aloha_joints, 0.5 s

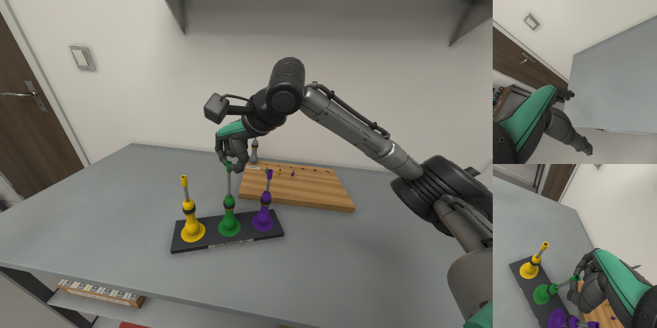R joints 89 53 -55 123 71 -89 45, 473 -119 223, 4 3 -100, 94 33 5, 2, tips 17 34 106, 18 58 108, 7 45 63, -10 42 56, -22 42 51. L joints 86 66 -39 105 74 -99 30, 507 329 287, 0 0 -100, -100 0 0, 96, tips 15 12 123, 21 -106 124, 4 -106 125, -13 -107 122, -28 -104 102. Torso joints 224. Base. Head -20 23. Camera 154 -32 434, 79 -32 -51, -35 -94 5
[1.501, 1.152, -0.675, 1.840, 1.285, -1.724, 0.517, 1.00, 0.015, 0.012, 0.123, 0.021, -0.106, 0.124, 0.004, -0.106, 0.125, -0.013, -0.107, 0.122, -0.028, -0.104, 0.102, 1.554, 0.921, -0.954, 2.147, 1.242, -1.549, 0.784, 0.03, 0.017, 0.034, 0.106, 0.018, 0.058, 0.108, 0.007, 0.045, 0.063, -0.010, 0.042, 0.056, -0.022, 0.042, 0.051, 0.224, 0.000, 0.000, 0.000, -0.357, 0.401]

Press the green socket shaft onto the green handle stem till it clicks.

[1.501, 1.152, -0.675, 1.840, 1.285, -1.724, 0.517, 1.00, 0.015, 0.012, 0.123, 0.021, -0.106, 0.124, 0.004, -0.106, 0.125, -0.013, -0.107, 0.122, -0.028, -0.104, 0.102, 1.526, 0.937, -0.963, 2.166, 1.219, -1.525, 0.789, 0.00, 0.018, 0.041, 0.103, 0.019, 0.050, 0.103, 0.007, 0.044, 0.063, -0.010, 0.042, 0.057, -0.022, 0.042, 0.051, 0.224, 0.000, 0.000, 0.000, -0.357, 0.402]
